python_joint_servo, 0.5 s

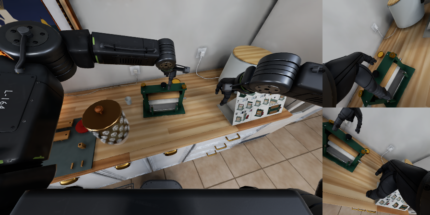R joints 115 73 -103 138 69 -77 69, 431 -238 341, 0 0 -100, 100 -2 0, 32, tips 12 8 105, 13 70 106, 5 37 64, -8 34 55, -18 33 50. L joints 109 14 -107 92 72 -61 71, 562 -51 318, 0 0 -100, -96 28 0, 81, tips 13 10 103, 20 -88 105, 5 -89 105, -9 -34 55, -18 -33 50. Torso joints 913. Base. Head 0 52. Camera 129 -2 661, 61 0 -79, 0 -100 0
right.servo_j([2.013, 1.282, -1.802, 2.407, 1.200, -1.345, 1.199])
right.gripper.move(0.032)
right.move_thumb(0.012, 0.008, 0.105)
right.move_index(0.013, 0.070, 0.106)
right.move_middle(0.005, 0.037, 0.064)
right.move_ring(-0.008, 0.034, 0.055)
right.move_little(-0.018, 0.033, 0.050)
left.servo_j([1.896, 0.241, -1.860, 1.606, 1.261, -1.066, 1.230])
left.gripper.move(0.081)
left.move_thumb(0.013, 0.010, 0.103)
left.move_index(0.020, -0.088, 0.105)
left.move_middle(0.005, -0.089, 0.105)
left.move_ring(-0.009, -0.034, 0.055)
left.move_little(-0.018, -0.033, 0.050)
torso.move(0.913)
base.move(0.000, 0.000, 0.000)
head.move(0.001, 0.907)

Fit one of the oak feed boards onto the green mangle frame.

right.gripper.move(0.081)
right.move_thumb(0.013, -0.010, 0.103)
right.move_index(0.020, 0.090, 0.104)
right.move_middle(0.005, 0.087, 0.105)
right.move_little(-0.018, 0.033, 0.049)
left.move_index(0.020, -0.089, 0.105)
left.move_little(-0.018, -0.033, 0.049)
